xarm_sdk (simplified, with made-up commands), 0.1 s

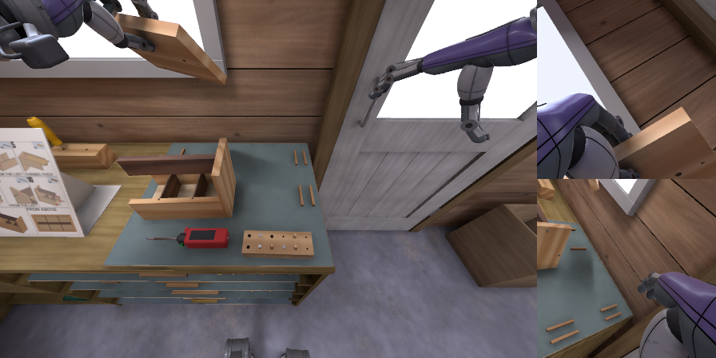R 443 -249 335, 0 0 -100, 82 57 0, 96, tips 15 -36 106, 21 130 107, 4 131 108, -12 131 104. L 532 201 434, 74 -20 -65, -62 17 -76, 12, tips 14 -34 124, 25 -60 125, 9 -62 125, -11 -43 56. Base. Head 1 49. Camera 162 -1 500, 66 1 -76, 1 -100 0
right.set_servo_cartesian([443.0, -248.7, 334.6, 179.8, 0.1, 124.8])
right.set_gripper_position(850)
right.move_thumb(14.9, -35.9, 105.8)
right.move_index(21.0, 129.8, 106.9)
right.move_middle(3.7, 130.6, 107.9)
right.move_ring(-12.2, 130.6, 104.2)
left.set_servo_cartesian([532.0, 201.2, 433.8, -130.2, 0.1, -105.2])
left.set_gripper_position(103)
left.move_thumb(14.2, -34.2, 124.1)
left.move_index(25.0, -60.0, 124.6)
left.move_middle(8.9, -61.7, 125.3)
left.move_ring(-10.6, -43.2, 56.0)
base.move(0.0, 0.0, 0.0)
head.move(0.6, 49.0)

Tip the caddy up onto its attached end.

right.set_servo_cartesian([442.0, -247.6, 335.3, 179.8, 0.2, 124.8])
right.move_index(21.4, 129.4, 107.0)
right.move_middle(3.7, 130.7, 107.9)
left.set_servo_cartesian([530.7, 202.5, 434.6, -130.0, 0.1, -105.2])
left.set_gripper_position(0)
left.move_thumb(17.1, -69.2, 107.0)
left.move_index(22.0, -46.8, 119.3)
left.move_middle(4.6, -40.8, 114.3)
base.move(-7.4, 10.3, 0.0)
